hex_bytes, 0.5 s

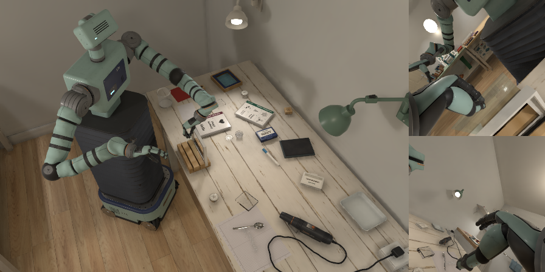R -259 1190 970, 75 64 -15, 59 -76 -29, 73, tips 13 -3 104, 18 82 105, 3 82 106. L -151 1293 1195, -6 100 -3, 92 7 39, 0, tips 13 -35 104, 17 -44 105, 3 -44 106. Base. Camera 1462, -4 74 67, 100 6 0

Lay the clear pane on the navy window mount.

80080080080080080017F800800800800800800800800800AF1817759800800800FFF800800800800800800800800800800800800
